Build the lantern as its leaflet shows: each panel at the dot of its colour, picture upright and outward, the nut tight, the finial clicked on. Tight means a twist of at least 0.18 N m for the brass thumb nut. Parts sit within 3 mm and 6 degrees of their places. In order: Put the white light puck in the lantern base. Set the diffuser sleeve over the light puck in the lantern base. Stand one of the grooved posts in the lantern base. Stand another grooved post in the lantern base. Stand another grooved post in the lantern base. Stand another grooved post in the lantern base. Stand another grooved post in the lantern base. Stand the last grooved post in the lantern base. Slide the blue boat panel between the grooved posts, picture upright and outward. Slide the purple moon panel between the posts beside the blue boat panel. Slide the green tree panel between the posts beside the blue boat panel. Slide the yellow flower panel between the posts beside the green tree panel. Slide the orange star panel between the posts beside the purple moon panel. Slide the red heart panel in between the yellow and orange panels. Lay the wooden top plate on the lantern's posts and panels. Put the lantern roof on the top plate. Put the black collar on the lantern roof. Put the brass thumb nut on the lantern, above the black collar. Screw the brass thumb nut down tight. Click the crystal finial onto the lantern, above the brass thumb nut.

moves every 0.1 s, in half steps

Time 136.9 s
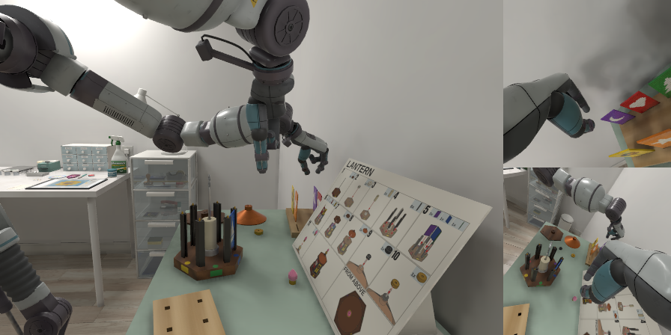C511 R506523383499600500519500598004t521541653i524576655m509555593e424445285 L559550501510589545401514494008t521463653i523422655m508446593e422518519

L524532479504500496500
L516530487503500497500
L509530492
L504522499501500499500
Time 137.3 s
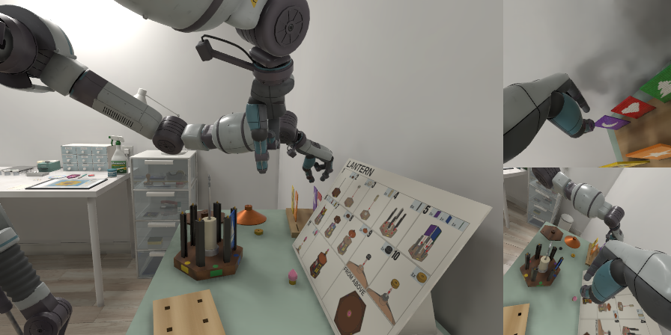C511 R506523382499600500519500598004t521541653i524576655m509555593e424445285 L562556498511588547401515494008t521463653i523422655m508446593e424519513

hold
hold
hold
hold
hold
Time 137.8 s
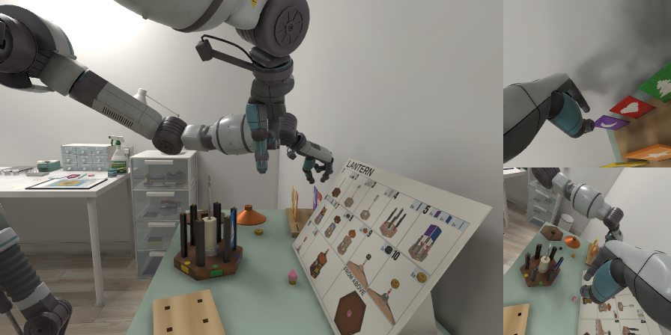C511 R506523382499600500519500598004t521541653i524576655m509555593e424445285 L562557498511587547401516494008t521463653i523422655m508446593e424520513

L497520503499500501500
L496540507
L497548506e493512501
L499540501e496508501
